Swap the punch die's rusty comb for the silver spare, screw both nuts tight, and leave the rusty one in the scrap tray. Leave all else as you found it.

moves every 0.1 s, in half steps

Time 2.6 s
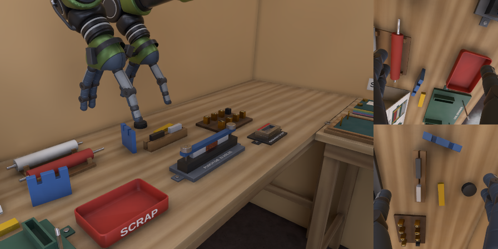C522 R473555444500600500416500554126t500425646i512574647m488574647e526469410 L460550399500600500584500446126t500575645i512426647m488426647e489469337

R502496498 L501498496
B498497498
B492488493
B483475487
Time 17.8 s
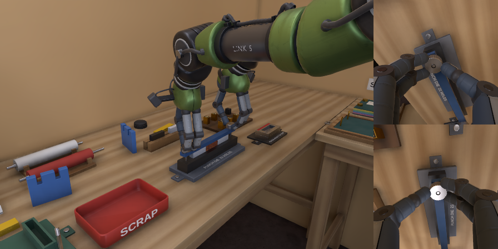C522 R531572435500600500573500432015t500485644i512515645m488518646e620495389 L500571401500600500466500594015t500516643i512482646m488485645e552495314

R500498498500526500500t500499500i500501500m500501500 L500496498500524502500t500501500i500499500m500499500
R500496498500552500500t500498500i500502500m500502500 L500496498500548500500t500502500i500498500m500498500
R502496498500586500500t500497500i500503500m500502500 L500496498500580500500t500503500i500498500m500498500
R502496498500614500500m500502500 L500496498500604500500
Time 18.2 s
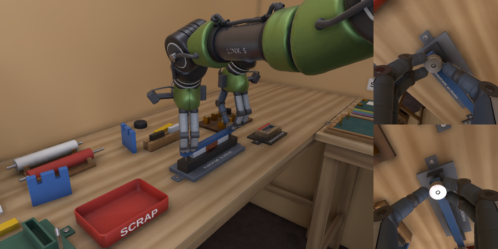C522 R531571435500600499547499412021t500481644i512519646m488521646e619494389 L501571401500600499495501600021t500518644i512479646m488482646e551494315

R502496500502634500500m500501500 L500496498502624500500
R502498500502644498500t500499500 L502496500502634498500
R504498501502650498500 L502498500502640498500t500499500m500500499
R504498501502652498500 L504498499502642498500
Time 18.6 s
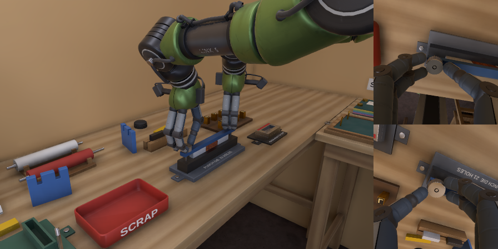C522 R531571435499600499466498406024t500480644i512519646m488522646e607491392 L500571401499600499566501575023t500519644i512478646m488481646e543492322

R506496501502654498500 L504498499502642498500
R506496499501652496500 L506496497500640498500
R506496497499652496500 L505496495500640498500
R506496497499652496500t500501500 L505496495498640498500t500499499
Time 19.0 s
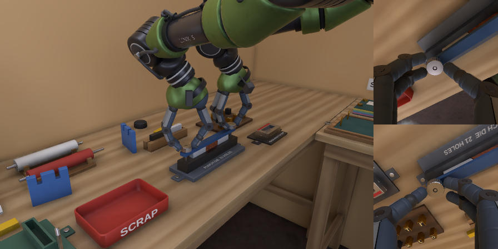C522 R531571435499600500405499468024t500479644i512519646m488522646e592485399 L500571401499600501600501501023t500519644i512478646m488481645e535486334

R506496497498652498500 L503496496498640498500
R506496497498650498500 L501496496498638498500
R504496498498648498500t500502499 L501496496498640498500t500498499
R501496496498644498500 L501496496498642498500
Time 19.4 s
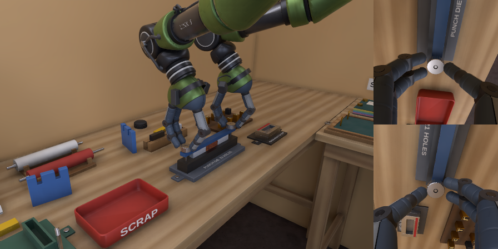C522 R532571434499600501415499553024t500480644i512519646m488522646e587480406 L501571400500600501568501427023t500520643i512478646m488481645e531480345

R499496496498642498500t500503499 L502498498498646500500
R499496496498640500500 L500498498500648500500
R500496498498640500500 L500498498500650500500t500498500
R500498498498640500500 L498498498500650502500
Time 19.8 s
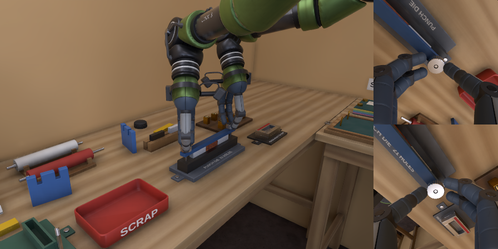C522 R531571434500600500482500598024t500480644i512519646m488522646e595484408 L500571400501600501488501401023t500519643i512478646m488481645e537481346

R500498498498640500500t500503499 L498500498500650502500t500497500
R500500498500638500500 L498500498500650502500
R500500500500638502500 L500500500500652502500t500497499
R502500500500638502500 L500500500500652502500
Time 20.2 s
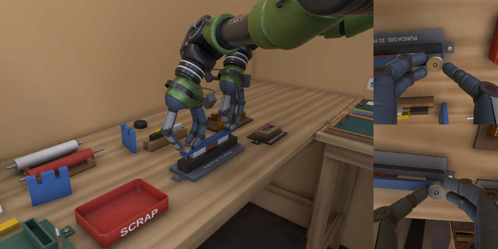C522 R531571434501600500560499580023t500481643i512519646m488522646e607490402 L500571400501600500415501447021t500518643i512478646m488481645e546488335

R502500500500638502500 L502502500500652502500
R502502500500638502500 L502502500502650502500
R502500500500630502500 L502502500502642502500
R502500500500622502500t500501500 L502500502504632499500t500499500
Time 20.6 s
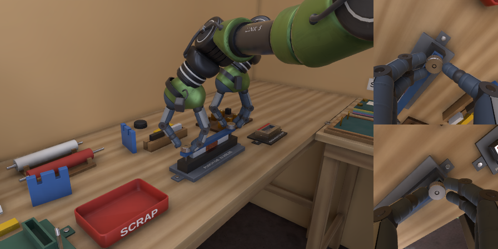C522 R531571435501600499599499512022t500481643i512519646m488522646e618494393 L500571400500600498405501531021t500518643i512478646m488481645e551493321

R500498500502600502500 L502498502504608501500
R500500498502564502500 L500498502504568501500
R500500498 L500498500502532502500
Rt500499500 Lt500499500
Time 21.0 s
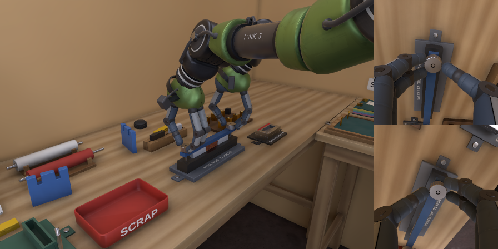C522 R531571435500600500597500476022t500482643i512519646m488522646e622495390 L500571401499600500425500566021t500517643i512478646m488481645e553495315

R502498500500502500500 Lt500501500
Lm500501500
Rt500498501i500502500
Rt500500502i500497501m500495500 L502500498t500500502i500505500m500497501
Ri500497501
R502498498500498500500t500502501m500495500 L502500498500498500500i500500501m500497501
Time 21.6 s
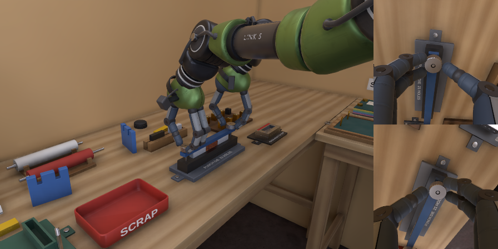C522 R531571435500600500597500475022t500480645i512518646m488520647e622495390 L500571401500600500425500566022t500518645i512480647m488479646e553495315

R500498498500494500500t500504501i500496500m500501500 L502500498500494500500t500502501i500501500m500499501
R500500498500484500500t500502499i500498499m500497499 L502500498500484500500t500498499i500504499m500503500
R500500498500466500500t500505498i500496498m500494498 L502500498500462500500t500496498i500505498m500504499
R502500498500440500500t500507496i500493497m500491497 L502498498500436500500m500504499
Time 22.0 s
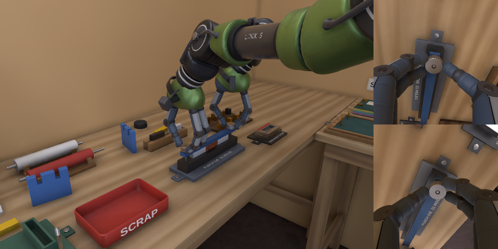C522 R531571435500600500599500484019t500482645i512517646m488519647e621495390 L500571401500600500419500559020t500518645i512481647m488480646e553495316

R502498498500410500500t500507497i500494498 L502498498500402500500t500496499i500505499m500503499
R501498496500386500500t500508497i500493498m500492498 L502498498500376500500t500494498m500504499
R502498498500372502500 L502498498500360500500t500492498i500505499m500504499
R502498498498364502500t500510497i500493498 L502498498500354502500t500491497i500506498m500504499
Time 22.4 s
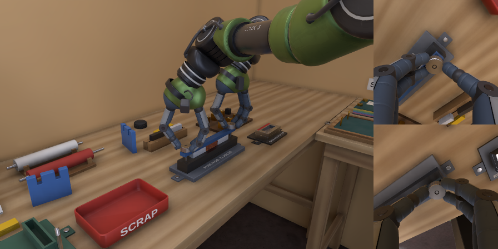C522 R531571434501600500591499542017t500482644i512515646m488517646e616493395 L500571400501600500400501498018t500518644i512483646m488483645e550493324

R502498498498362502500m500492498 L502498498500352502500t500490497i500507498m500505499
R502498498500362500500t500512496i500492497m500491497 L504498498498350502500t500489496i500508497m500506498
R504498498500362500500 L504496498498350500500
R504498499500362498500 L504496499498350498500
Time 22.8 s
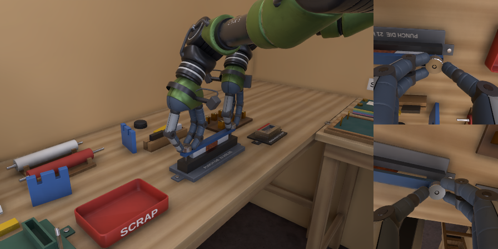C522 R531571434500600501531500595017t500482645i512515646m488517646e605489403 L500571400499600501438500421017t500517644i512483646m488483645e544487338

R504498499500362498500 L504496499500350498500
R504498499500362498500 L504496499500350498500
R504498501500362498500 L504496501500350498500
R504498501502360498500 L504498501500352498500
